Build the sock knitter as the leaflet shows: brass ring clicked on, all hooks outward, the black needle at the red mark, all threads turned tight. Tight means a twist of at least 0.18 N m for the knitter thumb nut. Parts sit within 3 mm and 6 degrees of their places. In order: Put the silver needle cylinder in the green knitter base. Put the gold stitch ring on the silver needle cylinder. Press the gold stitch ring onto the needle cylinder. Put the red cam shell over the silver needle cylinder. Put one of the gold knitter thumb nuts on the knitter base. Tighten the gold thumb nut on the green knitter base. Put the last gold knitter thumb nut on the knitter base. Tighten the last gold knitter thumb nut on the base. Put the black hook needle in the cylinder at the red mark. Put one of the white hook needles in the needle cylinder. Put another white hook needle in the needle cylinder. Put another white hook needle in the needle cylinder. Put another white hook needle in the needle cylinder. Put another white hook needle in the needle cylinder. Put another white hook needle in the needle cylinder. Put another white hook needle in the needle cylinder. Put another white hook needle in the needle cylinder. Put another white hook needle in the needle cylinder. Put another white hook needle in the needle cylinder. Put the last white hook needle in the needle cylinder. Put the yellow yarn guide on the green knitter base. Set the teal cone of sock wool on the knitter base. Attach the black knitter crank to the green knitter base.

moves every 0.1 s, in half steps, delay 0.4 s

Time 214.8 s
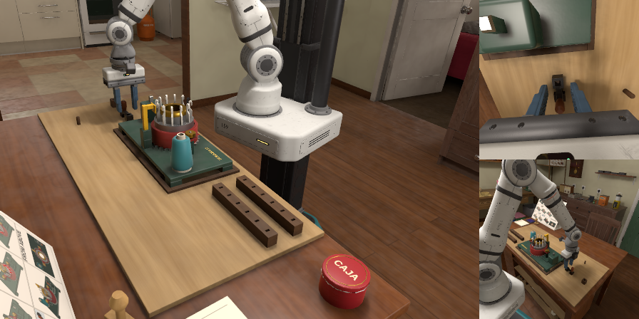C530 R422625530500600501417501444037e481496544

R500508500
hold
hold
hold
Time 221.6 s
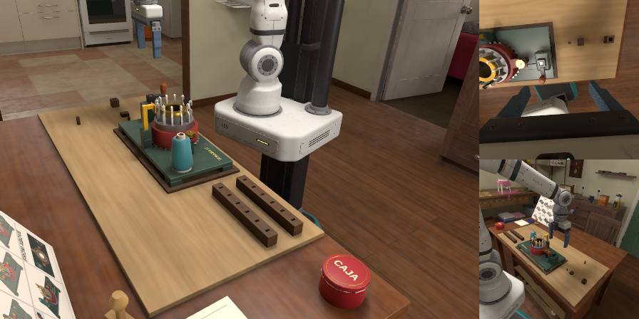C530 R441580529501600501443499582100e523487554

done
